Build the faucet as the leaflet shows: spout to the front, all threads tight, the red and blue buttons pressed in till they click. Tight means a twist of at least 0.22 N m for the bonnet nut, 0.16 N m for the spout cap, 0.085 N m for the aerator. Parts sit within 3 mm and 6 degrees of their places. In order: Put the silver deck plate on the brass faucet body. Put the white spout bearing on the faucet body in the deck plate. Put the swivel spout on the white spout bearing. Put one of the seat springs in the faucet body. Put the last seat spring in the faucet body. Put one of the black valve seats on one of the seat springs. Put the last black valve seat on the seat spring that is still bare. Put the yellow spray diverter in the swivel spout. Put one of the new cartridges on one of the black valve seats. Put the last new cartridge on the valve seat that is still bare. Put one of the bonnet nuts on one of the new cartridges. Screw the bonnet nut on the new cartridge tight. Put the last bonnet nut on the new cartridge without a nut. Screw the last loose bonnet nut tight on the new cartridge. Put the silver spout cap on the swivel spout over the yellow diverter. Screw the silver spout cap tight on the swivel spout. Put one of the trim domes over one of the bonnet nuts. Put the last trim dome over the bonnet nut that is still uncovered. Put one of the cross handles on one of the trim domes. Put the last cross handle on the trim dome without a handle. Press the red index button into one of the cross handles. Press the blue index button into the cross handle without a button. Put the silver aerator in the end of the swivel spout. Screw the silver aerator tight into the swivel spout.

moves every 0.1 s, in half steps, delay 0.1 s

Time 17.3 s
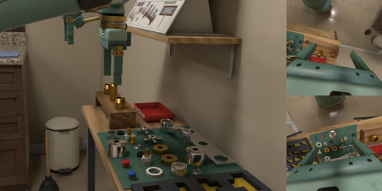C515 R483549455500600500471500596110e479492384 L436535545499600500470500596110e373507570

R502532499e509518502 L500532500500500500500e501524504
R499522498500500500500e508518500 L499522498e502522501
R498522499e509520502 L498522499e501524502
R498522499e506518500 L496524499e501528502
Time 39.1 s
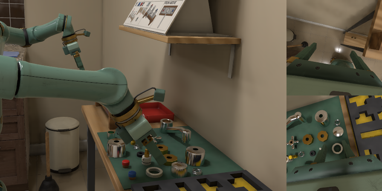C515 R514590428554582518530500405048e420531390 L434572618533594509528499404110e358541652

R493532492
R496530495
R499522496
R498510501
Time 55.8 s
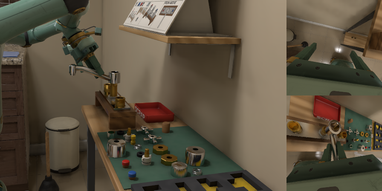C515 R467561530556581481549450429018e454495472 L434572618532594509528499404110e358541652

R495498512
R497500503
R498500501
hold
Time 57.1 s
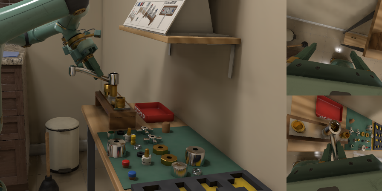C515 R466563532556580480549448430018e453496478 L434572618532594509528499404110e358541652

R498508501
R498510499501500502500
R498510499
R498508499
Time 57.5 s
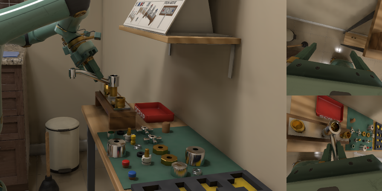C515 R466565533556580480549448430018e453497478 L434572618532594509528499404110e358541652

R498506499
R498504499
R498504499
R498506499
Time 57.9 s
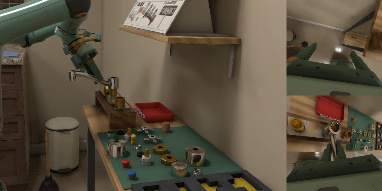C515 R466567533556580480549448430018e454498478 L434572618532594509528499404110e358541652

R498510499
R498512501
R498510499
R498508499
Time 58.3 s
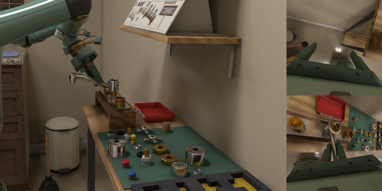C515 R466569533556581480549448430018e454500479 L434572618532594509528499404110e358541652

R498508499
R496508499
R496508499
R498508499
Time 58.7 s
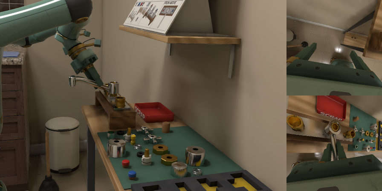C515 R466571533556580480549448430018e455501479 L434572618532594509528499404110e358541652

R498494499
hold
hold
hold
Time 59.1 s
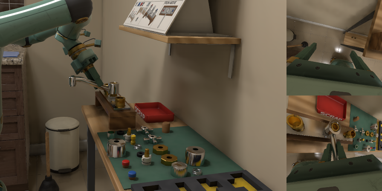C515 R466571533556581480549448430018e455501479 L434572618532594509528499404110e358541652

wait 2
R496498501
R497500503496502499500
R497502503
R497504503498500499500
R496508501
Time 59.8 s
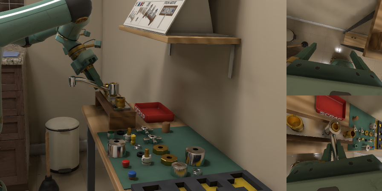C515 R466572533556580477548446430018e454501481 L434572618532594509528499404110e358541652

R496510501
R496508501501498502500
hold
hold
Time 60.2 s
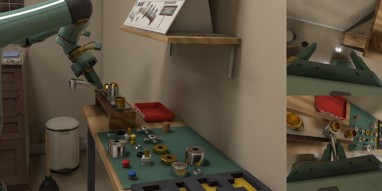C515 R466574533556579477548446430018e454502482 L434572618532594509528499404110e358541652

hold
R496500501500498500515
R496500501500498500514
hold
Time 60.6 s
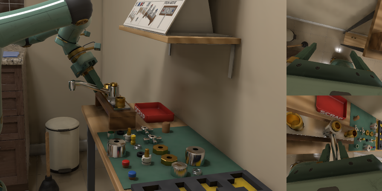C515 R466574533556579477548446431033e454503482 L434572618532594509528499404110e358541652

R500498500
hold
R502490506
R502478514
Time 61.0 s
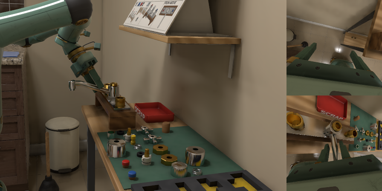C515 R466574533556580478548446431032e454503482 L434572618532594509528499404110e358541652

R503464516
R506454513
R513456494502502499500
R521466473504504501500
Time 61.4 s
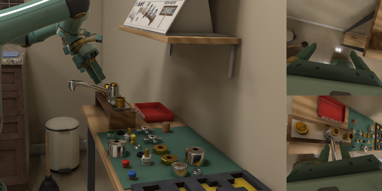C515 R467566536556580478548446431032e452498483 L434572618533594509528499404110e358541652

R535482448506504500500
R548496428510504499500
R550508415512506499500
R549514411512508499500
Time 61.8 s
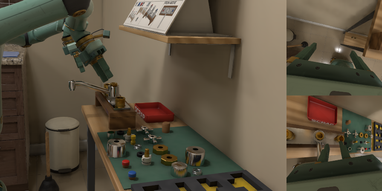C515 R476563523555581481546451426032e455496469 L434572618533594509528499404110e358541652

R546518409512508499500
R546522409514508498500
R544522408514510498500
R542520407514510498500
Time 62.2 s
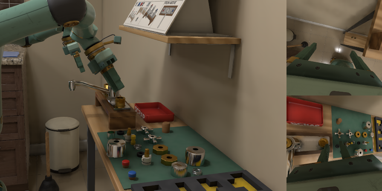C515 R487568503555582486541459418032e456502445 L434572618533594509528499404110e358541652

R540518409516508497500
R540520407516510497500
R542520407516510499500
R543516406516510499503
